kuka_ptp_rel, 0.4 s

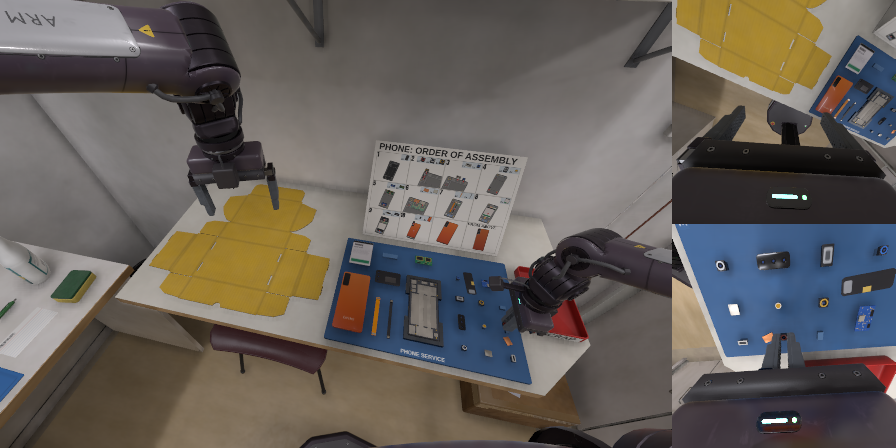R joints 98 86 -130 102 -58 -6 -146, 348 -463 49, 0 0 -100, 94 -34 0, 9. L joints 133 15 -131 88 -64 42 157, 535 111 339, 0 0 -100, 0 -100 0, 110. Torso joints 851. Base. Camera 133 -14 701, 67 -9 -74, -13 -99 0

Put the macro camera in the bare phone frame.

R: PTP_REL {A1 -3.49, A2 -15.62, A3 4.66, A4 -0.48, A5 -0.95, A6 0.68, A7 15.32}
R: GRIP(6.3)
L: PTP_REL {A1 0.11, A2 0.01, A3 0.02, A4 0.10, A5 0.00, A6 0.03, A7 0.07}
